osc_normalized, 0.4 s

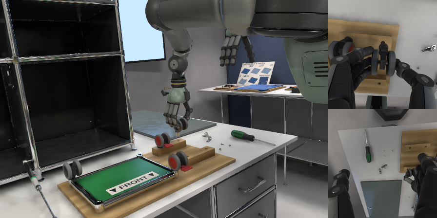R 455 -170 345, 0 0 -100, 0 100 0, 126, tips 0 -75 145, 23 74 147, 0 74 147, -23 74 147. L 629 -4 120, 6 0 -100, 0 -100 0, 34, tips 0 27 144, 23 -24 147, 0 -25 147, -23 -25 146. Base. Camera -124 651 371, 78 -60 -19, -62 -78 -9

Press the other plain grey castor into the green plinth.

[0.000, -0.003, 0.000, 0.000, 0.000, 0.000, -1.00, 0.000, 0.000, 0.000, 0.000, 0.000, 0.000, 0.000, 0.000, 0.000, 0.000, 0.000, 0.000, -0.014, 0.272, 0.291, 0.002, 0.019, 0.000, 0.68, 0.000, 0.000, 0.000, 0.000, 0.000, 0.000, 0.000, 0.000, 0.000, 0.000, 0.000, 0.000, 0.000, 0.000, 0.000]
